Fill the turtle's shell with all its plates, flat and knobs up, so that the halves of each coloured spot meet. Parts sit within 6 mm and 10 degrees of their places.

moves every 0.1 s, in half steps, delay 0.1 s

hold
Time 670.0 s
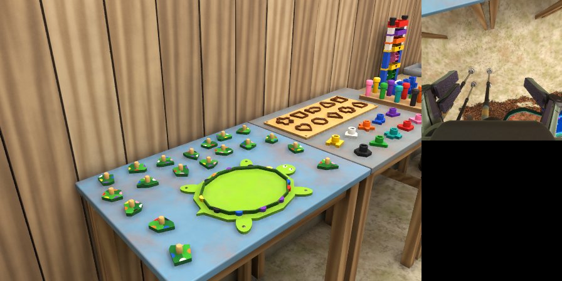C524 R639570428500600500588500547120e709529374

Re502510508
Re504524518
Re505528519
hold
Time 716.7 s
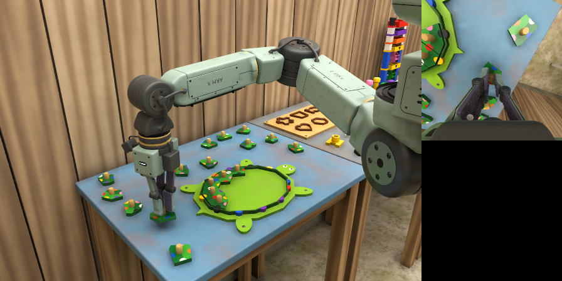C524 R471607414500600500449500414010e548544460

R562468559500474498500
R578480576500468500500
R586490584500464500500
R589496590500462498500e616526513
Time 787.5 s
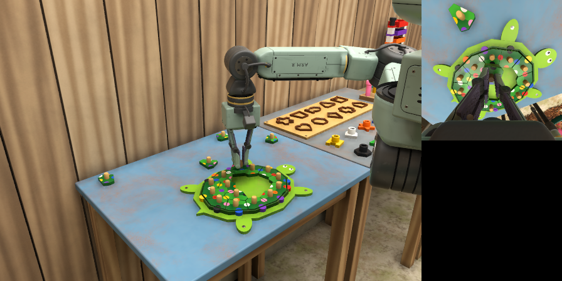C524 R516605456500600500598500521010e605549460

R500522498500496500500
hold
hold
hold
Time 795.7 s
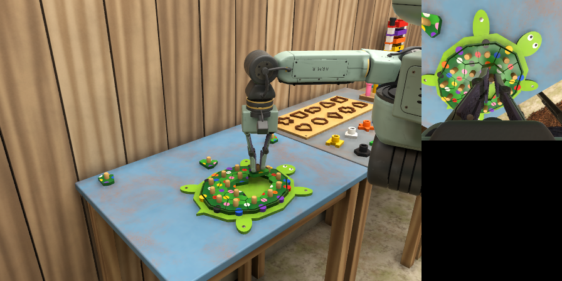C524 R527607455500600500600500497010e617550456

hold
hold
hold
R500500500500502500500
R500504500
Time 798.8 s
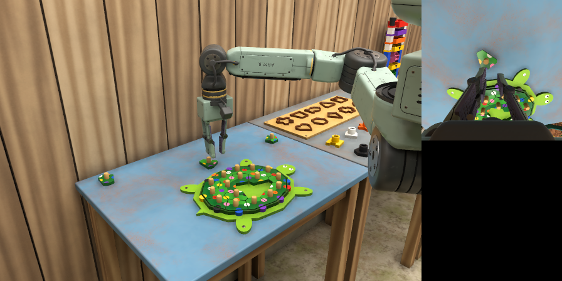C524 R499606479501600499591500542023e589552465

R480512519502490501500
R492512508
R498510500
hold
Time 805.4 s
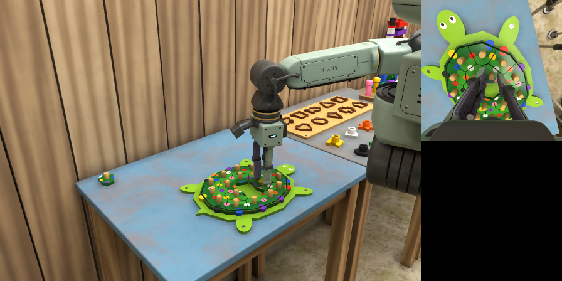C524 R530609446500600500522500403023e619540452

R511484547500492500500
R516488574500488500500
R519490596500484500500
R523492614500482500500
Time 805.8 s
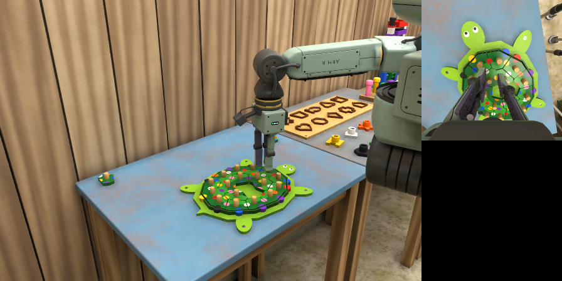C524 R532606457500600500529500404023e622540450

R528496625500480500500
R529498629502478500500
R526498625502478500500
R526500625502478500500
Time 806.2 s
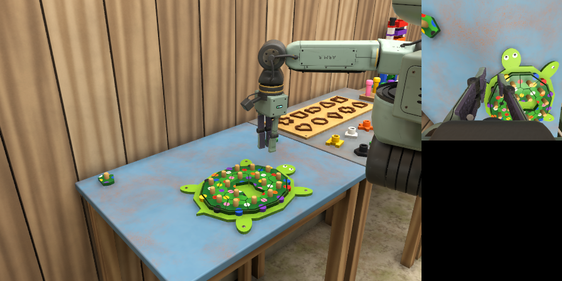C524 R538605486500600499544499410023e622545452

R526504625502478500500
R526508625502480500500
R524510616502482500500
R520508594504484499500
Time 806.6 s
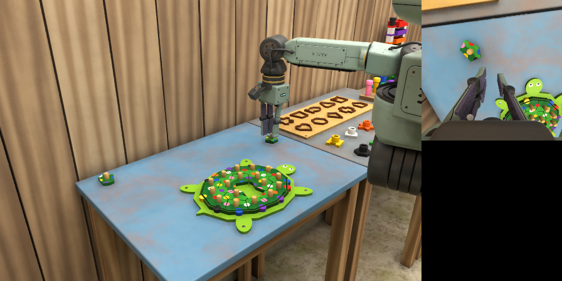C524 R544606508500600498555499417023e617548455

R514508567504488501500
R509508545504492501500
R502512526502496500500
R498512509
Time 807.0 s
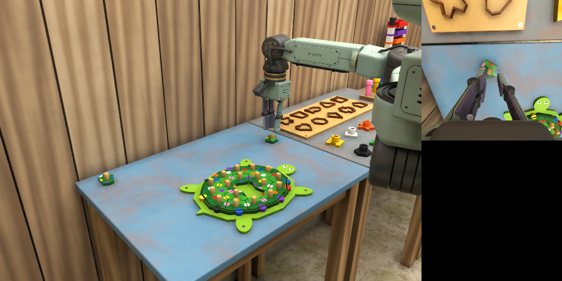C524 R546607521500600500562500421023e612551458

R499508502
R500504500
hold
hold
hold
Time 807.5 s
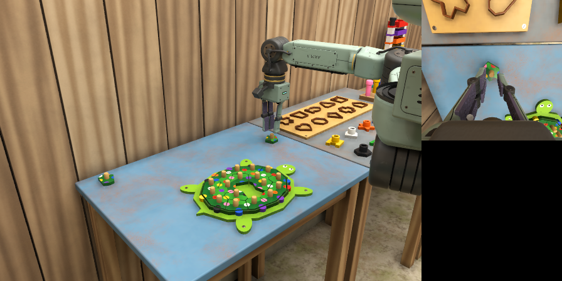C524 R546609521500600500562500421023e611551459

R500512500
R500524500
R502528500
R500520500
R500510500
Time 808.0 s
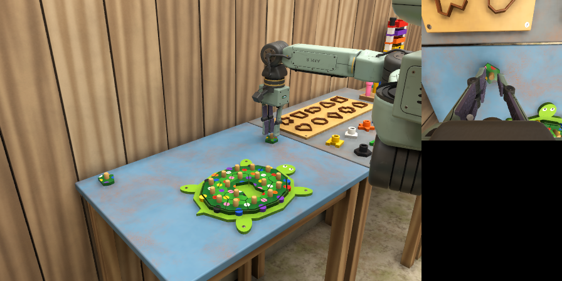C524 R546613521500600500562500421023e611553459

hold
hold
R500500500
R500500500500500500485
hold
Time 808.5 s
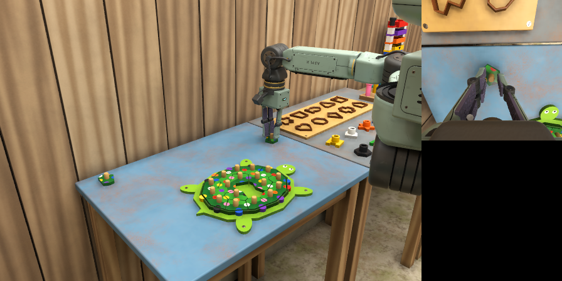C524 R546614521500600500562500421023e611554459

hold
hold
hold
hold
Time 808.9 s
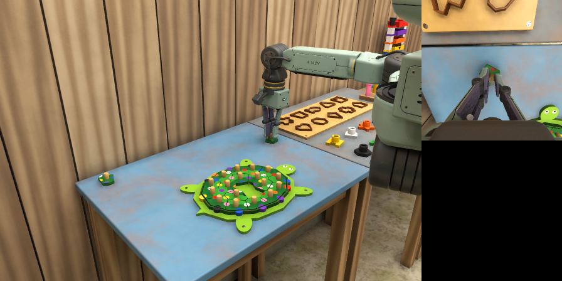C524 R546614521500600500562500421011e611554459

R500498500500500500496
R500486500500500500504
R500470498
R496456482500504500500
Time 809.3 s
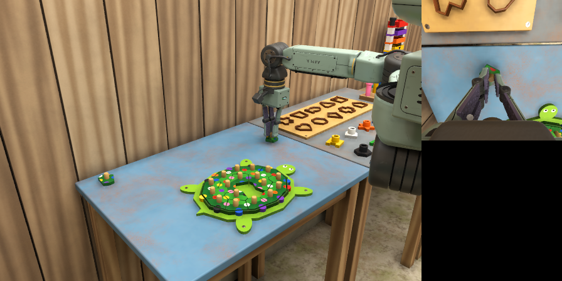C524 R546612521500600500562500421011e611553459

R489448462500508500500
R482454432500514500500
R473468406500520500500
R468482382498526500500
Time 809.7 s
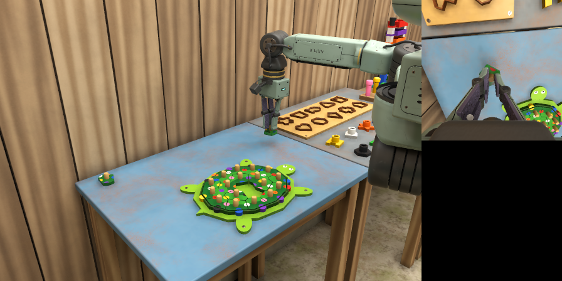C524 R544603512500600501556501417011e614548457

R462488365498530500500
R460494359498532500500
R462498359496532501500
R459502356496532501500
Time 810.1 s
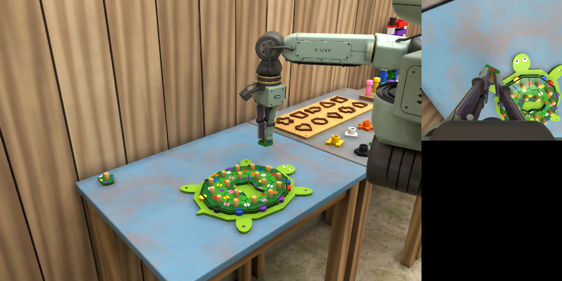C524 R536601484500600501537501407011e620543452

R460504359498532500500
R461506361498532500500
R463508365498530500500
R468508382498526500500
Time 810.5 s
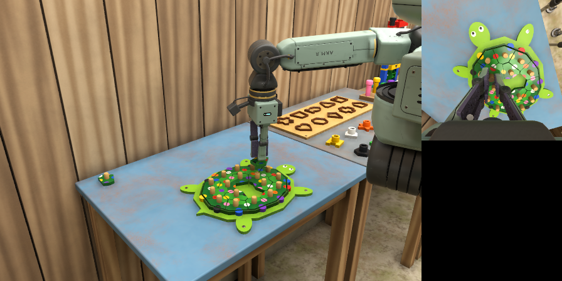C524 R528601456500600501515501401011e619537451

R473512404498522500500e465502519
R481520437496514501500e473534525
R487528462496508501500e481540523
R494528483498504500500
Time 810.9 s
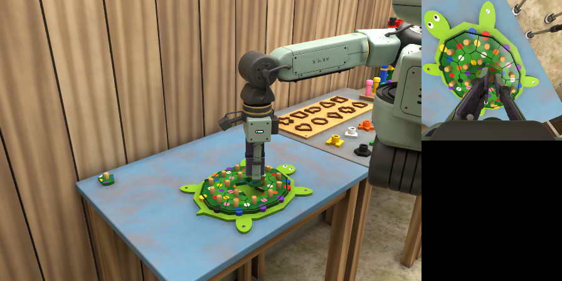C524 R523605438500600500502500400011e612536454

R496520493
R500510500
hold
R500500500
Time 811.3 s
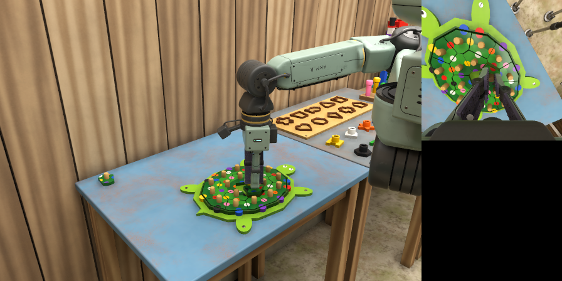C524 R523608437500600500501500400011e610539456

hold
R500500500500502500500
R500502500500506500500
R500504500500510500500
R500510500
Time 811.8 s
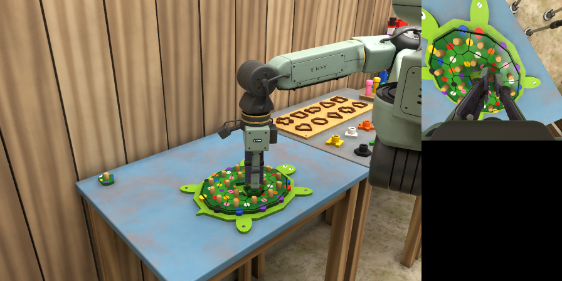C524 R522608437500600500498500400011e611539456

R500514500
R500518500
R500516502
R502510500
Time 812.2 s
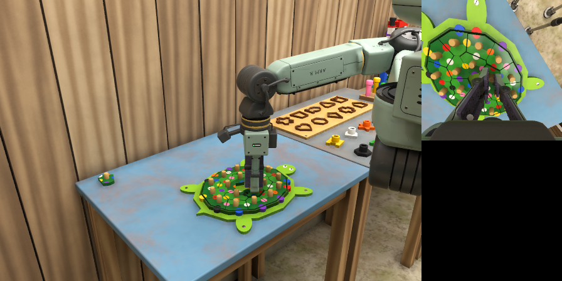C524 R522611437500600500496500400011e610540456

R502504500
R500502500
hold
R500502500500500500512
hold
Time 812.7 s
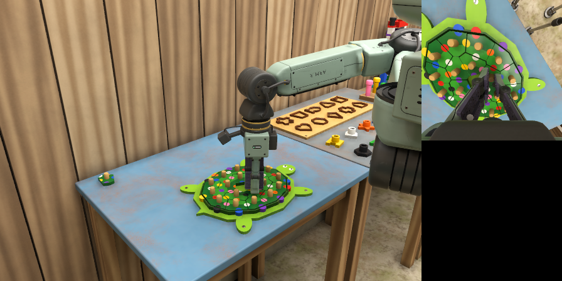C524 R523612437500600500496500400011e610541456

hold
hold
R500496500
R500484500
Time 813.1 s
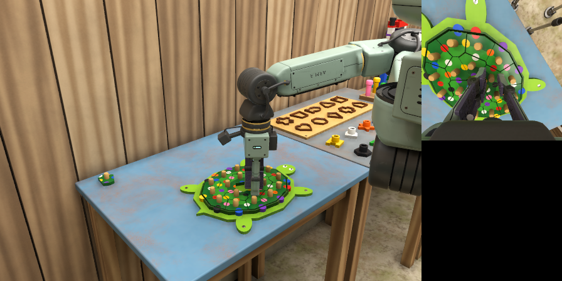C524 R523612437500600500496500400023e610541456

R498470500500502500500
R484470504500512500500
R467478510500524500500
R440486516500542500500
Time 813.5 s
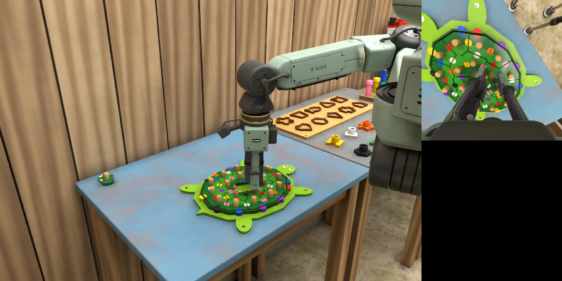C524 R522608437500600500493500400023e610538456

R419490522500556500500
R399490524500572500500e399502526
R388492529500582500500e391514526
R380494531500586500500e384504515
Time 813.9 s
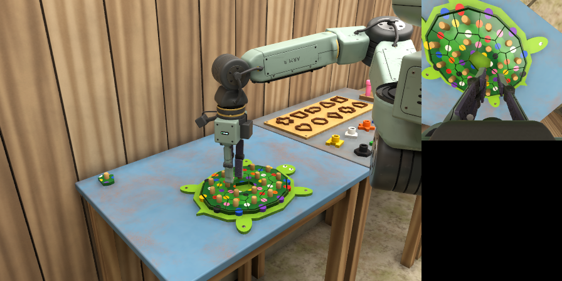C524 R506605441500600500457500410023e594535460

R382494530502586501500e387488502
R377494529502588501500
R380498531502588501500
R380502531502588501500
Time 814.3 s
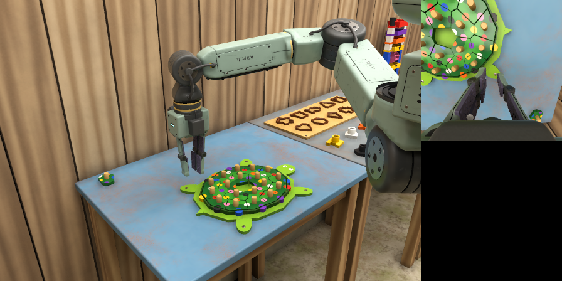C524 R481604448501600499412500452023e570535462

R378502533502588501500
R378504533500586502500
R378506531500588502500
R380510531502586501500
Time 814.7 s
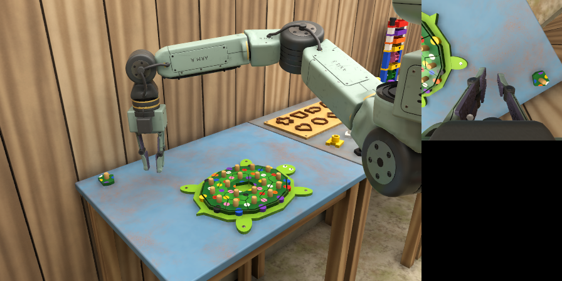C524 R457604454501600499401501512023e546536457

R384510530502584501500
R399510526502572501500
R423510523502556501500
R448510516503538503500
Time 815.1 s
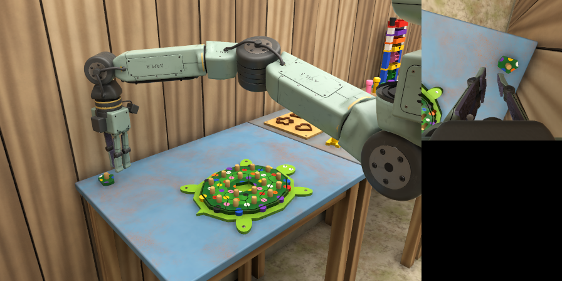C524 R433606460501600499423502564023e522542445

R468510512502524501500
R485512508502512501500
R494512501
hold
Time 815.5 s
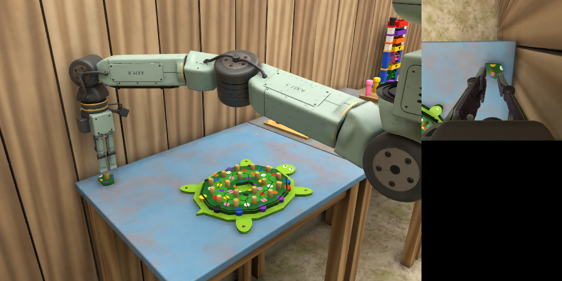C524 R426608462500600499438501578023e512547438

hold
hold
R500514502
R499526502
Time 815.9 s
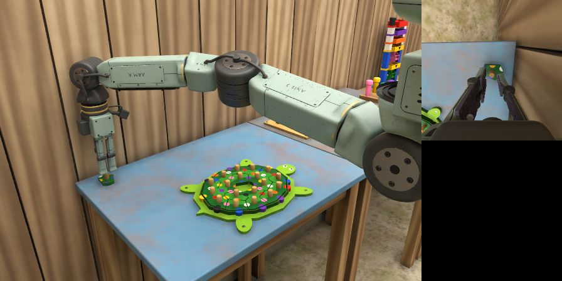C524 R426609462500600500438500579023e513547439

R500528502
R500518500
R500508500
hold
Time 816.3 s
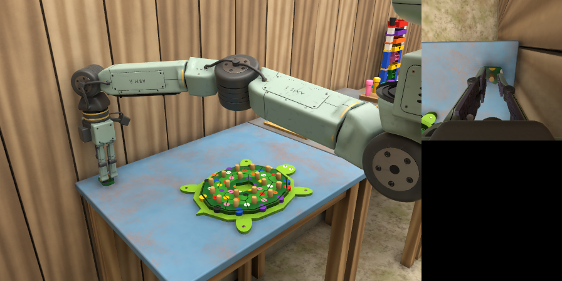C524 R426614463500600500438500578023e513549439

hold
hold
R500500500500500500485
hold
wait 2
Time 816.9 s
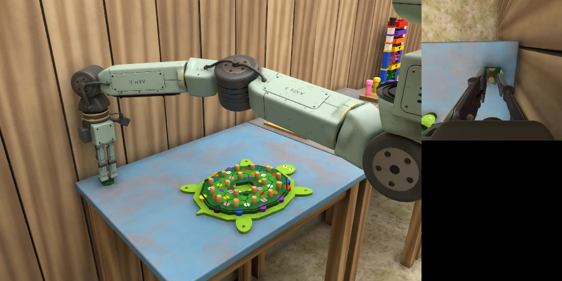C524 R425614463500600500438500578019e513550439

hold
hold
R500500500500500500496
R500500500500500500504
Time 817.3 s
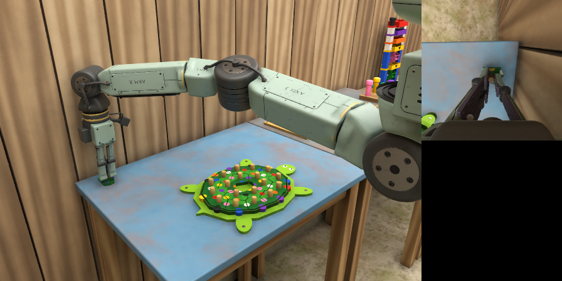C524 R425614463500600500438500578011e513550439

R500492500
R500478500
R510462498500496500500
R524452496500488500500
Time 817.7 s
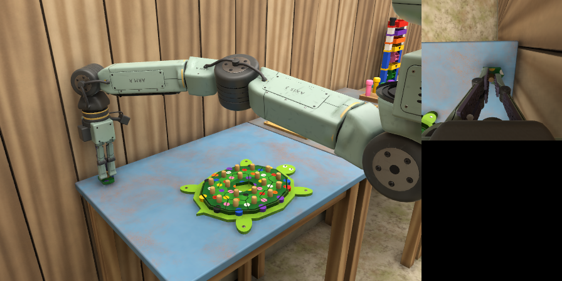C524 R425612463500600500438500579011e513549439

R548452493500476500500
R575460486500464500500
R601474482500454498500
R620484477498444499500
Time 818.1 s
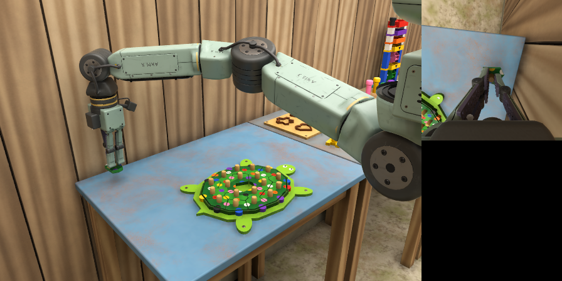C524 R435603461499600501427499568011e524540446

R630492475498438499500e630476555
R632496477498438499500e630502551
R632496477497438497500e627510541
R634498476499436496500
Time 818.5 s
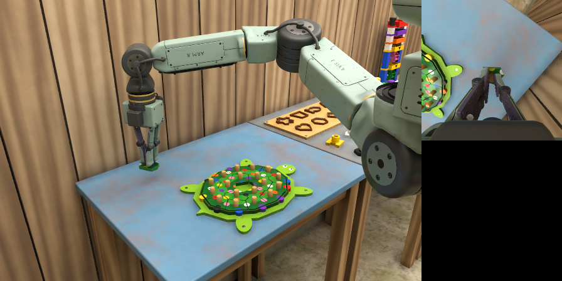C524 R460601456499600501406499533011e551534457

R632502475500436498500
R630504477498438499500
R632508477498436499500
R628508476497438497500
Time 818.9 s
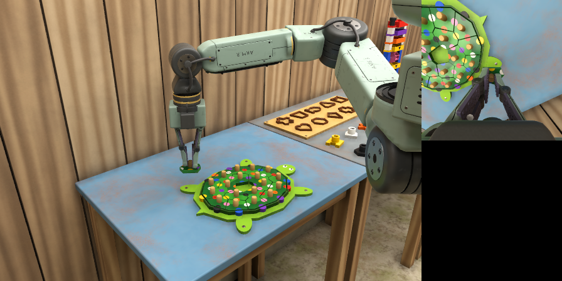C524 R487601451499600501401499489011e577534461

R620510477499442496500
R597508483500454498500
R571516487498466499500
R545524491498478499500
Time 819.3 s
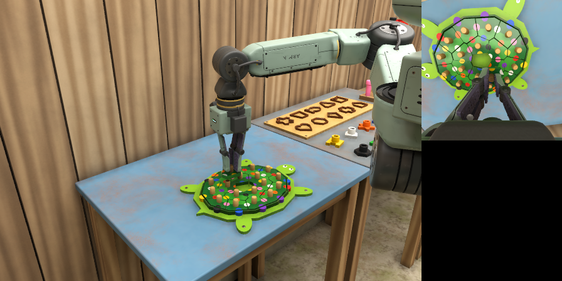C524 R511602446499600501413500451011e601537459

R524530496500486498500e521526501
R510526498500494500500
R502516500
hold
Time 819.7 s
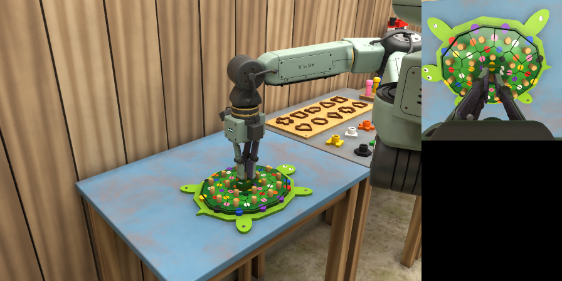C524 R517607445500600500419500441011e607542458

hold
hold
R500500500500502500500
R500504500500504500500
R500510500
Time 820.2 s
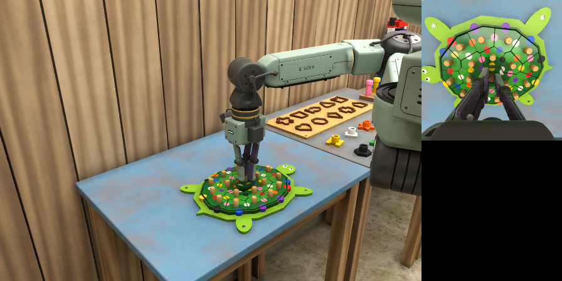C524 R517608445500600500418500442011e607542458

R500514500
R500516500
R500516500
R500510500
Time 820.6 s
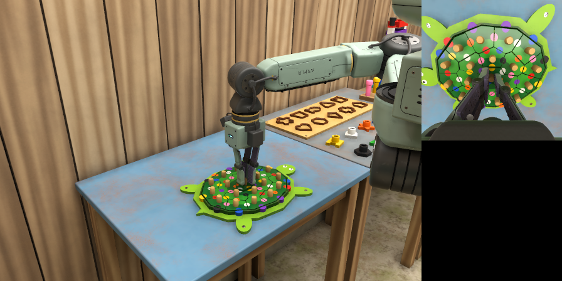C524 R517611445500600500418500443011e607543459

R500504500
hold
R500502500
R500502500500500500520
hold
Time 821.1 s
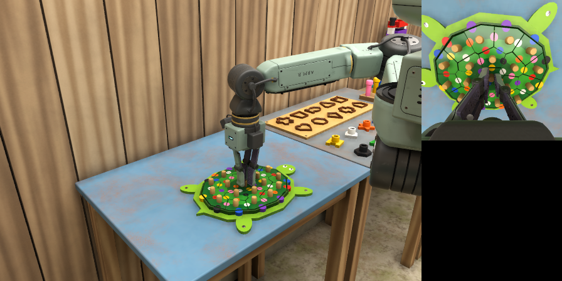C524 R517612445500600500418500443011e606544459

hold
hold
hold
hold
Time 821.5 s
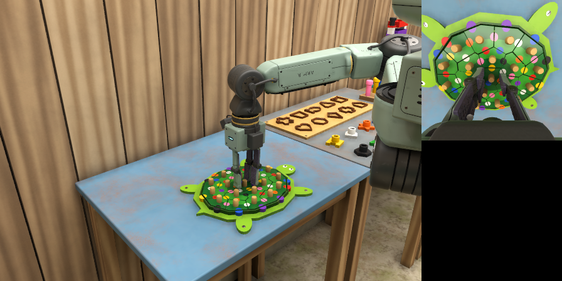C524 R517612445500600500418500443031e606544459

R500496500
R500482500
R502464501
R509444504500504500500
